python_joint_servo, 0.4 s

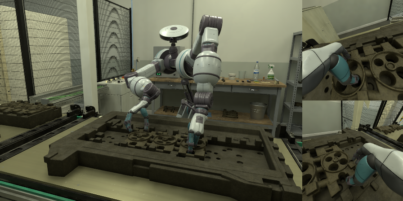R joints 94 -19 -90 70 31 -75 110, 647 515 970, 7 40 -91, 99 -11 2, 69, tips 22 16 153, 30 109 154, 5 101 155. L joints -10 131 -42 99 -30 -12 -150, 504 809 949, 19 -14 -97, -54 -84 2, 44, tips 22 -19 153, 20 -111 154, 9 -56 78. Torso joints 497. Camera 1097 1595 1411, -43 -87 -23, -90 44 0
right.servo_j([1.634, -0.334, -1.572, 1.220, 0.537, -1.303, 1.913])
right.gripper.move(0.069)
right.move_thumb(0.022, 0.016, 0.153)
right.move_index(0.030, 0.109, 0.154)
right.move_middle(0.005, 0.101, 0.155)
left.servo_j([-0.176, 2.283, -0.730, 1.736, -0.522, -0.207, -2.613])
left.gripper.move(0.044)
left.move_thumb(0.022, -0.019, 0.153)
left.move_index(0.020, -0.111, 0.154)
left.move_middle(0.009, -0.056, 0.078)
torso.move(0.497)

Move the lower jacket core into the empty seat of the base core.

right.servo_j([1.707, -0.304, -1.517, 1.302, 0.598, -1.377, 1.895])
right.gripper.move(0.067)
right.move_thumb(0.023, 0.016, 0.153)
right.move_index(0.030, 0.104, 0.154)
left.servo_j([-0.143, 2.264, -0.759, 1.736, -0.545, -0.213, -2.622])
left.gripper.move(0.029)
left.move_thumb(0.022, -0.040, 0.150)
left.move_index(0.024, -0.080, 0.152)
left.move_middle(0.008, -0.056, 0.078)
